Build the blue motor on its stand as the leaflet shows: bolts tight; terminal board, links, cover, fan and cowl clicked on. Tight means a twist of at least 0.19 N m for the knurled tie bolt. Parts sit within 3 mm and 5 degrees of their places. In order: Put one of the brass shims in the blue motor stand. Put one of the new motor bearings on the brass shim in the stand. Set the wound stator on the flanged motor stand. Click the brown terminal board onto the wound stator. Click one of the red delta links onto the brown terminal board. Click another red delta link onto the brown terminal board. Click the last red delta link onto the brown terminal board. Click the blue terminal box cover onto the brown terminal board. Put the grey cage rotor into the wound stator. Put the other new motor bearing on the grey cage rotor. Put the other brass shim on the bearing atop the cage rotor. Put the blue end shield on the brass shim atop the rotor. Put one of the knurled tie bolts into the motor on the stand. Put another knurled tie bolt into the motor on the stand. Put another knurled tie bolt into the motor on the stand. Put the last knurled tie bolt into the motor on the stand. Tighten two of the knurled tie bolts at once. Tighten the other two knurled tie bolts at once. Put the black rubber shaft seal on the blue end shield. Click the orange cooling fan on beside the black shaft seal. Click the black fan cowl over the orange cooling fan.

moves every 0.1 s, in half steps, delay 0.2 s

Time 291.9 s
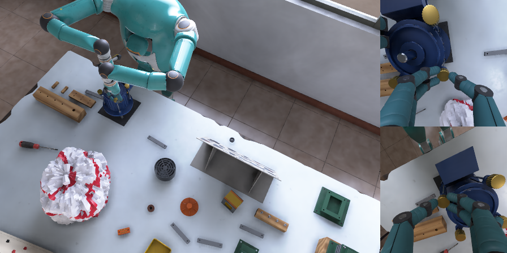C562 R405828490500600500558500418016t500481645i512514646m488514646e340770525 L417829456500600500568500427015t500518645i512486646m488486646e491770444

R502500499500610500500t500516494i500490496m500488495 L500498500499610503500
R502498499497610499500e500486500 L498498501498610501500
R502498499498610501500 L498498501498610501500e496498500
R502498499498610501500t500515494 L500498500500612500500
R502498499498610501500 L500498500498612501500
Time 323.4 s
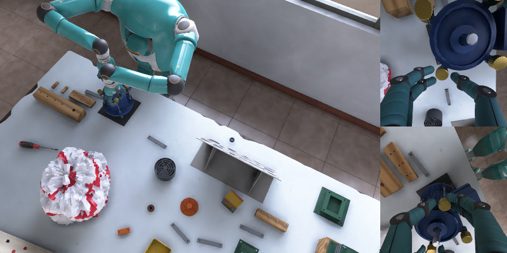C562 R404829491500600500583500556028t500477645i512519645m488524647e340759527 L418831456501600500570500572031t500522645i512475647m488474646e492776444

R490468498500468500500t500499500i500493500 L509468504501468502500t500501500m500512500
R484472495500444500500i500491499 L516470505500442500500
R476482492500420500500 L523480506502418499500t500501500
R473488491500406500500 L526490507502406499500
R473492491500402500500 L526492507502400499500
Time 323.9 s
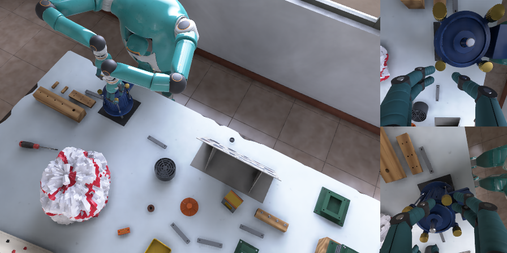C562 R402822490500600500562500579032t500475645i512526647m488523647e339756529 L421824457500600500544500590032t500525645i512476647m488475647e494772444

R471492492500400500500i500499500e488506515 L526490507502400499500
R473492491502400499500e488502515 L527490509502400499500
R477492490500400500500e491508509 L525492509502400499500
R478494489500400500500e492512506 L522494511502400499500
R482494487500400500500 L515494512502400499500
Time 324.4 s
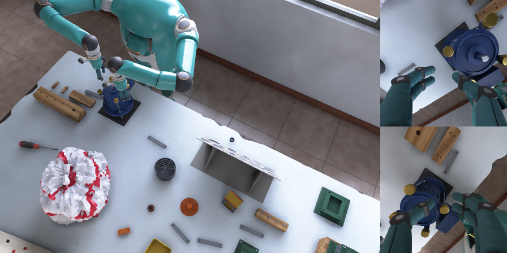C562 R394820488500600500473500596032t500475645i512524646m488523647e336759533 L428821459500600500453500588032t500525645i512476647m488476647e501769443

R485494485500400500500 L512494514502400499500
R489496483500400500500 L511498517502398499500e505482502
R493498481500402500500 L507498519502400499500
R497500481500400500500 L504498521502400499500
R498498479500400500500 L499498521502400499500
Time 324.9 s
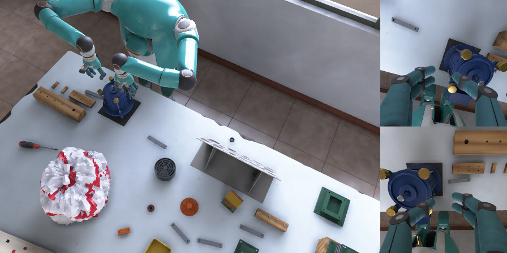C562 R390818484500600500406500535032t500475645i512524646m488523647e334762534 L432820463500600499401500513032t500525645i512476647m488476647e504766444

R500498478500400500500e509506486 L498500522502398499500
R503500476500400500500e512504485 L497500524502400499500
R507500474500400500500 L495500525502400499500
R509502473500400500500 L491502527502398499500
R509504473502402499500 L490504528504398498500
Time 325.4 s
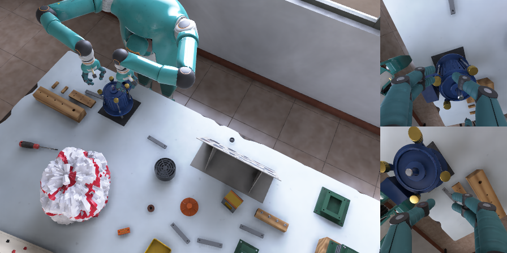C562 R390818478500600500417500444032t500475645i512524646m488523647e336765530 L432819469500600499432500427032t500525645i512476647m488476647e503762444

R510502472500402500500 L489502526502400499500e482482505
R511502474500404500500 L489502526502404499500e482480505
R510502477500412500500 L491502525502412499500
R508502480500428500500 L492504520502428499500
R506500486500452500500 L495500512500452500500
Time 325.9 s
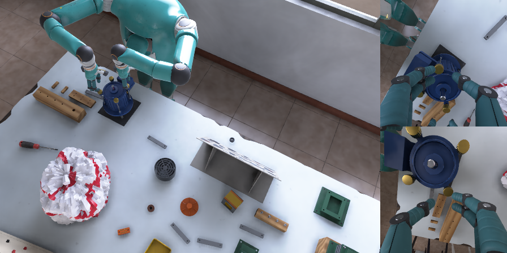C562 R393819471500600500494500400032t500475645i512524646m488523647e341768524 L429820476500600500518500402032t500525645i512476647m488476647e498758445

R503502492500474500500 L497500506500472500500
R501500497 L499500503
hold
hold
hold
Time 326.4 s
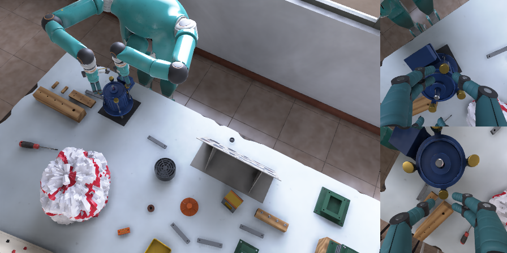C562 R394819468500600500525500403032t500475645i512524646m488523647e343770522 L428821478500600500548500413032t500525645i512476647m488476647e495757446

R500504500500492500500 L500504500500494500500
R500510500500480500500 L500510500500484500500
R500516500500466500500 L502518499500472500500
R499522503499456498500 L503522501500462500500
R499526503499458498500 L503526501500468500500t500496499i500503499m500503499
R498526501500470500500 L500528500500480500500t500500501i500501500m500501500
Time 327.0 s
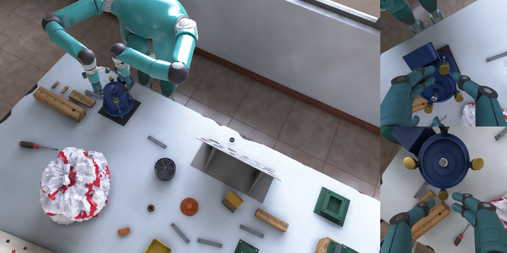C562 R394821468500600500539500408032t500475645i512524646m488523647e343771522 L428823478500600500558500419032t500525645i512476647m488476647e495757446

R500524500500484500500t500504499i500497499m500497499 L500524500502490499500t500496499i500503499m500503499
R500520500t500501500i500500501m500499500 L502518499t500501500i500500501m500500501
R500510500t500503499i500498499m500497499
R500504500t500499501i500500501m500501501 L500502500
hold
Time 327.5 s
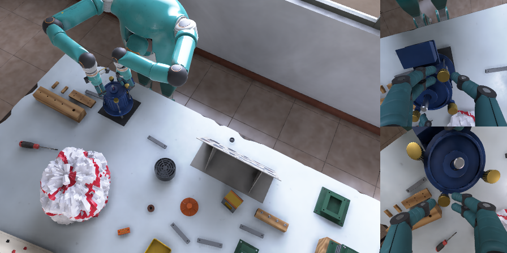C562 R393827468500600499560499420028t500477645i512523646m488522646e342775522 L429829478500600500572500430027t500523645i512478646m488478646e495761445

hold
Rt500504500i500496500m500496500 Lt500497501i500505500m500505500
Rt500506500i500494500m500494500 Lt500490501i500506500m500506500
Ri500494500 Li500506499m500506499
Rt500505500i500494500m500494500 Lt500494500i500506500m500506500
Rt500501499i500499499m500499499 Lt500496498i500503499m500503499
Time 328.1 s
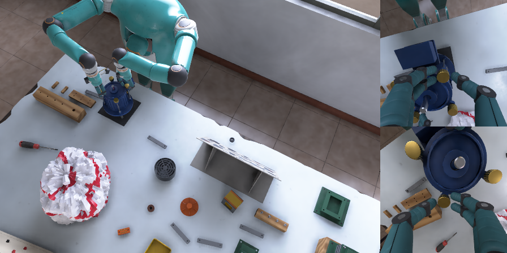C562 R393828468500600499559499420024t500479646i512520647m488520647e342775522 L429829478500600500572500430024t500521646i512480647m488480647e495761445

Rt500506497i500496498m500496498 Lt500490495i500507497m500508497
Rt500512495i500492497m500492497 Lt500484492i500511495m500513494
Rt500518492i500487495m500488495 Lt500482492m500513495
R500498500500508500500t500517493 L498500501498506501500i500511496m500513495
R500498500500546500500m500489496 L498498501499546503500
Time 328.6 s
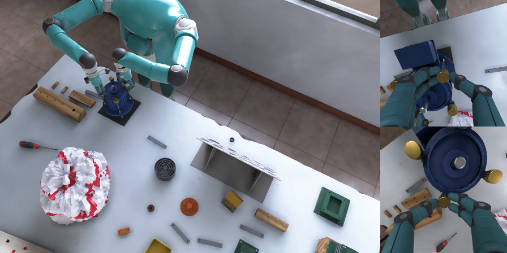C562 R393828468500600499559499419017t500482645i512516646m488516646e342775522 L429830478500600500572500430016t500517645i512486646m488483646e495761445

R502498499500588500500 L498498501501588502500
R502498499500606500500e502490499 L498498501501606502500e500506500
R500498500500608500500 L499498503499612503500
R500498500500610500500 L499498503499612503500
R499498498500610500500 L499498503498612501500
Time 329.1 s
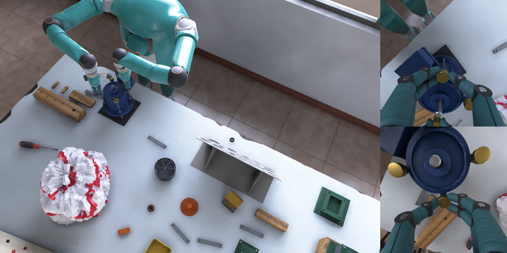C562 R393828468500600500509500400015t500483645i512515646m488515646e342775522 L429830478500600501526501403015t500517645i512486646m488484646e495762445

R499498498499610498500 L499498503498612501500
R499498498497612499500 L500498504501612502500e499506498
R497498499498612501500 L502498504501612502500
R497498499500610500500e501488502 L502498504499612503500
R497498499500610500500 L502498504498612501500
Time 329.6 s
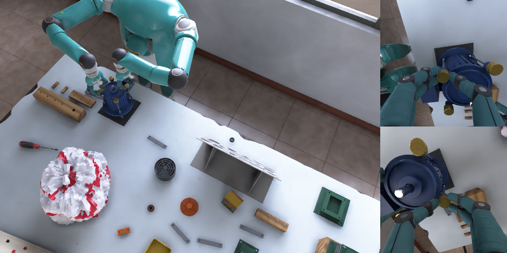C562 R394828468501600499418501442015t500483645i512515646m488515646e342774523 L428830478500600501429501429015t500517645i512486646m488484646e495765444

R497498499500610500500 L502498504498612501500
R496498500500610500500 L504498503500612500500
R496498500500610500500 L504498503500612500500
R496498502500612500500 L504498503498612501500e500504500
R496498502500612500500 L505498502498612501500
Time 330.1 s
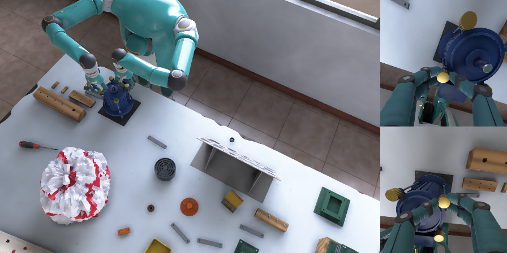C562 R394828468501600499409501541015t500483645i512515646m488515646e342772523 L428830478500600501403500525015t500518646i512487646m488484646e495768444

R496498502501610502500 L505498502500612500500
R496498502501610502500 L505498502500612500500
R496498502500610500500 L504498500498612501500
R497498504500610500500e498488501 L504498500498612501500e504502498
R497498504500610500500 L504498500500612500500
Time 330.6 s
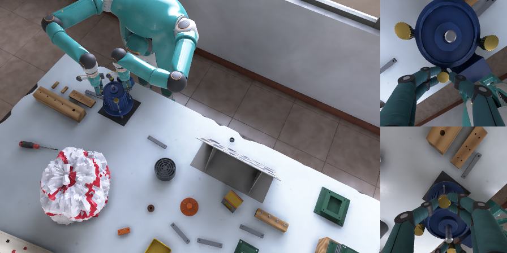C562 R394828468500600499489501599015t500483645i512515646m488515646e342771523 L428830478501600501474500596015t500518646i512486646m488484646e494770444

R497498504500612500500 L504498498500612500500
R499498503502610499500 L504498498498612501500
R499498503502610499500 L504498498499612503500
R499498503500610500500 L504498498498612501500e504500500
R499498503500610500500t500512495i500492497m500492497 L503498496498610501500t500486495i500507498m500510497
